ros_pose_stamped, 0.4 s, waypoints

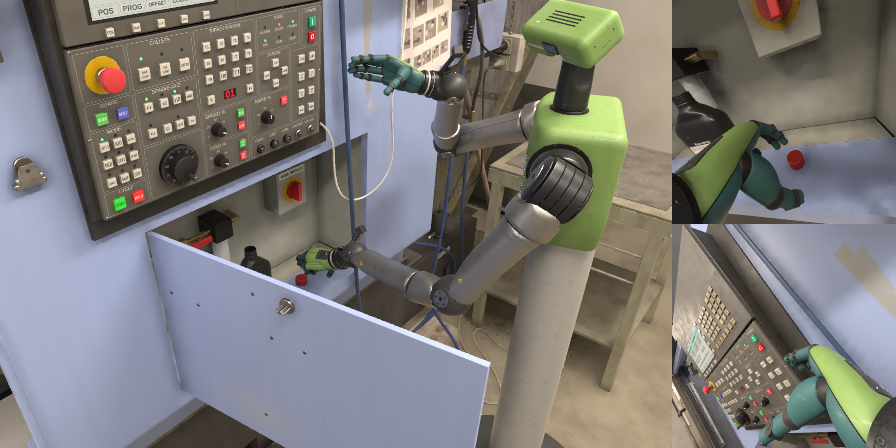R 487 50 709, 45 90 -3, 82 -39 42, 96, tips 15 -12 123, 21 106 124, 4 106 125, -13 107 122, -28 104 102. L 668 -3 81, 28 -36 -89, -96 -5 -29, 70, tips 15 -4 125, 23 -89 126, 6 -89 125, -10 -40 66, -21 -39 60. Camera 99 1254 1069, 32 -80 -51, -93 -36 -1
right_pose: {position: {x: 0.4870, y: 0.0500, z: 0.7090}, orientation: {x: -0.514, y: -0.499, z: -0.658, w: 0.232}}
right_gripper: {position: 0.0960}
right_thumb: {thumb_x: 0.0149, thumb_y: -0.0120, thumb_z: 0.1231}
right_index: {index_x: 0.0211, index_y: 0.1056, index_z: 0.1242}
right_middle: {middle_x: 0.0039, middle_y: 0.1063, middle_z: 0.1253}
right_ring: {ring_x: -0.0126, ring_y: 0.1067, ring_z: 0.1216}
right_little: {little_x: -0.0281, little_y: 0.1043, little_z: 0.1022}
left_pose: {position: {x: 0.6685, y: -0.0030, z: 0.0807}, orientation: {x: 0.685, y: -0.690, z: 0.233, w: 0.026}}
left_gripper: {position: 0.0698}
left_thumb: {thumb_x: 0.0151, thumb_y: -0.0043, thumb_z: 0.1246}
left_index: {index_x: 0.0234, index_y: -0.0888, index_z: 0.1256}
left_middle: {middle_x: 0.0064, middle_y: -0.0894, middle_z: 0.1253}
left_ring: {ring_x: -0.0099, ring_y: -0.0403, ring_z: 0.0662}
left_little: {little_x: -0.0214, little_y: -0.0390, little_z: 0.0599}

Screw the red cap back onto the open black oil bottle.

right_pose: {position: {x: 0.4872, y: 0.0500, z: 0.7089}, orientation: {x: -0.514, y: -0.499, z: -0.658, w: 0.232}}
left_pose: {position: {x: 0.6867, y: -0.0104, z: 0.0646}, orientation: {x: 0.696, y: -0.682, z: 0.222, w: 0.041}}
left_gripper: {position: 0.0703}
left_thumb: {thumb_x: 0.0152, thumb_y: -0.0041, thumb_z: 0.1248}
left_index: {index_x: 0.0234, index_y: -0.0890, index_z: 0.1256}
left_middle: {middle_x: 0.0066, middle_y: -0.0897, middle_z: 0.1253}
left_little: {little_x: -0.0211, little_y: -0.0390, little_z: 0.0600}
